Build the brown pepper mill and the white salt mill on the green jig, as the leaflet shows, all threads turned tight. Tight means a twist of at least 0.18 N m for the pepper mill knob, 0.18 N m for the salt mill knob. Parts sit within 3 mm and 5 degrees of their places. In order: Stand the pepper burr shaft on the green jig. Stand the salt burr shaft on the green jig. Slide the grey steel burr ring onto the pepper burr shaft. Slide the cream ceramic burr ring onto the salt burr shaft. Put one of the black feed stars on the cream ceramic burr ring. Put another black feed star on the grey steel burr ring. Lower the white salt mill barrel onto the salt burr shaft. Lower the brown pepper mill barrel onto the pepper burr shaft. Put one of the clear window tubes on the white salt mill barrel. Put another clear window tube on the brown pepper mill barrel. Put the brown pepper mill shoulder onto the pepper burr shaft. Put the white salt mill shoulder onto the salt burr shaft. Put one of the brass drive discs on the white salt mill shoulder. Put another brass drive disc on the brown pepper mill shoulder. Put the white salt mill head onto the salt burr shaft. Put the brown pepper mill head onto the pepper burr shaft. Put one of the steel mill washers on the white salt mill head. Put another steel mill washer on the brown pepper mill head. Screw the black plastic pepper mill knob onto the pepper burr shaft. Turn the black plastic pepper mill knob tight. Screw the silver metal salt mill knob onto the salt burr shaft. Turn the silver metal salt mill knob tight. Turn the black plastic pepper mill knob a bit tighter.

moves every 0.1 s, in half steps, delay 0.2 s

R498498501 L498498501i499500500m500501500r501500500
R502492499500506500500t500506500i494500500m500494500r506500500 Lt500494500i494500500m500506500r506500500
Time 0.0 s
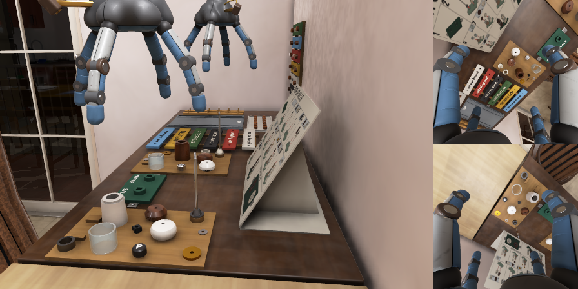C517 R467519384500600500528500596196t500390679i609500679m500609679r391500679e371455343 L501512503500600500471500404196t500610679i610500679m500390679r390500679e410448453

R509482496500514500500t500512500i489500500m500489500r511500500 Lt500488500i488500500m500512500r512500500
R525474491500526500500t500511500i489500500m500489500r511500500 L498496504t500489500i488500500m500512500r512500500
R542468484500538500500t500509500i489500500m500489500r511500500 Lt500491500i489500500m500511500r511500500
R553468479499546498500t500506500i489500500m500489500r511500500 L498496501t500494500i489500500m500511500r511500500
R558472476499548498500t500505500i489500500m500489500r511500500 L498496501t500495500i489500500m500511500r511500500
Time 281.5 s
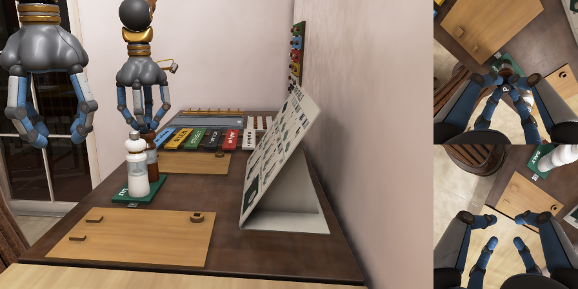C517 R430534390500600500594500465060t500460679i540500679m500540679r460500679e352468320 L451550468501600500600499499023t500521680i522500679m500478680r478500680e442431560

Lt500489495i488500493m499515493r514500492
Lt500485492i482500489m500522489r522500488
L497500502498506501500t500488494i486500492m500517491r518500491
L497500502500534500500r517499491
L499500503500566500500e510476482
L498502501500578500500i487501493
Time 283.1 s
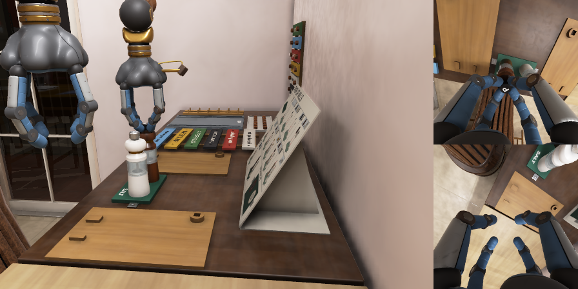C517 R430534390500600500594500465060t500460679i540500679m500540679r460500679e352468320 L451550468500600500578500437019t500519679i520499678m498481679r481501679e444425557

Lt499488494i485507492m508516492r515493492
Lt499489494m508516491
L499500503500506500500t499489494i486507492r514493492
L499500503500528500500
L499500503499548498500
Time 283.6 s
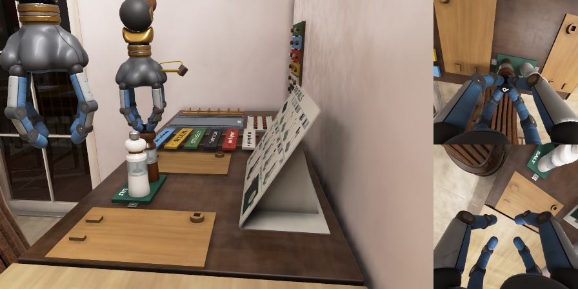C517 R430534390500600500594500465060t500460679i540500679m500540679r460500679e352469320 L451550468500600500575500434020t500519679i520501678m500480679r481499679e445424556

L497500502499538498500
Lt499489494i486504492m505515492r514496493
hold
hold
L499498503t500494497i493502496m502508496r507498496
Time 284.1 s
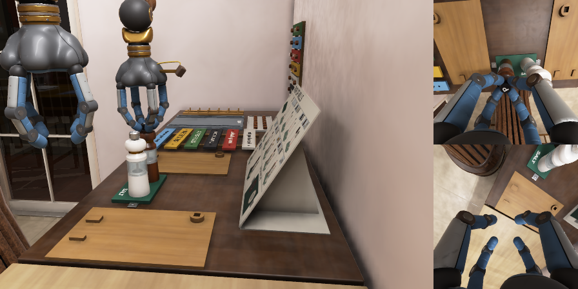C517 R430534390500600500594500465060t500460679i540500679m500540679r460500679e352469320 L451550468500600500557499418020t500519679i520502678m502480679r481499678e445422555

Lt500501500i499500500m499500500r500500499
L499496503i501500500m500499500r499500500
Lt500501500i501500500m500499500r498500500
L497496502t500502500i502500500m501498500r498499500
Lt500502499i503500499m501497499r498500499
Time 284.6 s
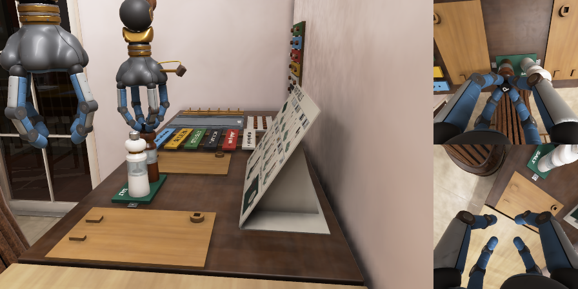C517 R430534390500600500594500465060t500460679i540500679m500540679r460500679e352469320 L451550468500600500557499418024t500521679i522501679m501479679r479499679e445422555

L498496501t500509499i508500500m500492499r492500500
L498496501t500513500i514499500m499487500r487501500
L498496501t500515501i516499501m499485501r484501501
L498494504t500510500i511499500
L498482504i505499500m499494500
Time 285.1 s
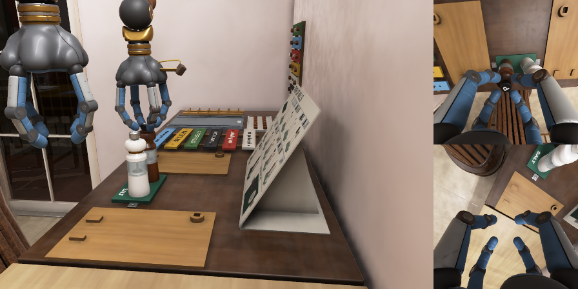C517 R430534390500600500594500465060t500460679i540500679m500540679r460500679e352468320 L451549468500600500557499418044t500533679i532501678m501469679r469499678e445421555

L496468505e502478499
L495464518500494500500
L496466534500488500500
L493468559501480502500
L492470582500472500500
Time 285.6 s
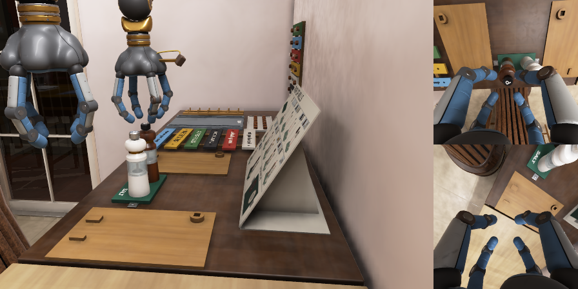C517 R430534390500600500594500465060t500460679i540500679m500540679r460500679e352468320 L451543470501600500560499420060t500540679i539500678m500461679r460500679e445417557

L489474593500470500500e471470584
L489474593500470500500e469472577
L490476588501470502500e464476576
L492480582501474502500e464476569
L492488565501480502500
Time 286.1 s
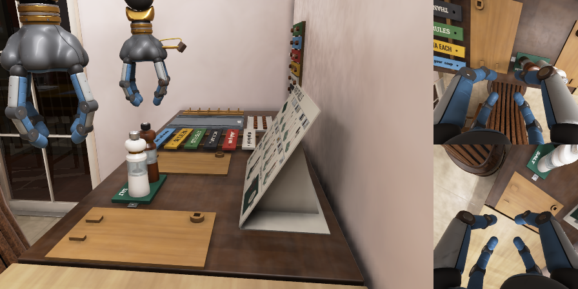C517 R430534390500600500594500465060t500460679i540500679m500540679r460500679e352469320 L449535492501600500579499438060t500540679i539500678m500461679r460500679e438409578

L494494542500486500500
L497498521
hold
hold
hold
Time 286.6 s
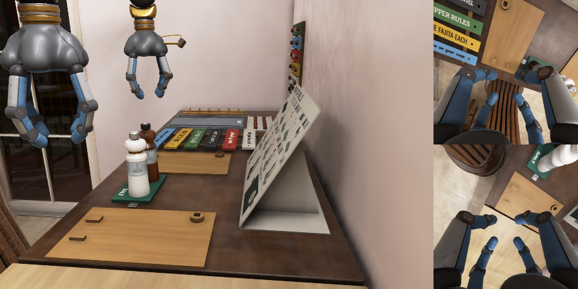C517 R430534390500600500594500465060t500460679i540500679m500540679r460500679e352469320 L448533505501600499586499450060t500540679i539500678m500461679r460500679e430405591

hold
hold
hold
hold
hold
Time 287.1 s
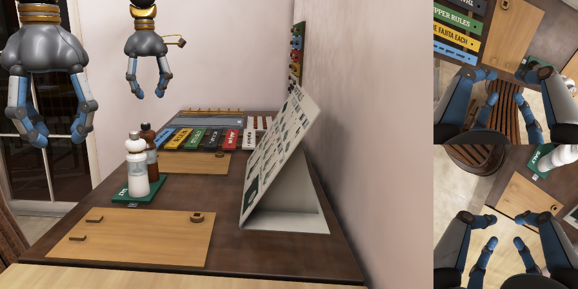C517 R430534390500600500594500465060t500460679i540500679m500540679r460500679e352469320 L448533505500600500586499450060t500540679i539500678m500461679r460500679e430405591

hold
hold
hold
hold
hold
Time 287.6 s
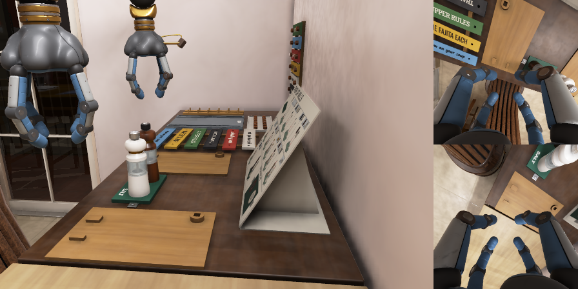C517 R430534390500600500594500465060t500460679i540500679m500540679r460500679e352469320 L448533505500600500586499449060t500540679i539500678m500461679r460500679e430405591

done
